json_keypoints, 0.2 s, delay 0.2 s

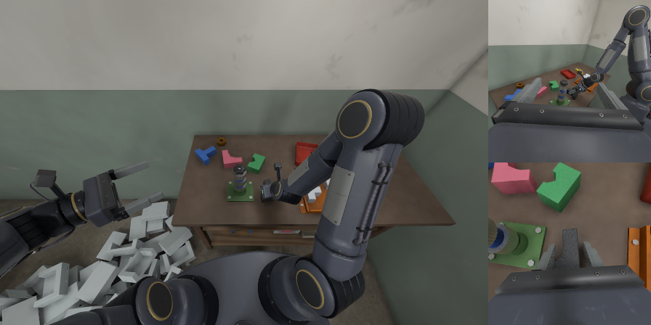R 424 -187 40, 59 4 -81, 6 -100 0, 54. L 317 175 348, 45 -88 -13, -88 -46 10, 110. Camera 47 -12 700, 63 -11 -77, -17 -99 0
{"right": {"points": [353.3, -191.9, 137.3, 421.6, -150.7, 40.5, 425.9, -224.2, 40.2]}, "left": {"points": [263.2, 281.6, 362.7, 259.8, 145.5, 354.2, 374.3, 205.5, 341.0]}}

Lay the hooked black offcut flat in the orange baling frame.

{"right": {"points": [353.4, -191.8, 135.8, 422.8, -165.9, 38.8, 425.0, -210.4, 38.7]}, "left": {"points": [263.2, 281.6, 362.6, 259.7, 145.5, 354.1, 374.3, 205.5, 341.0]}}
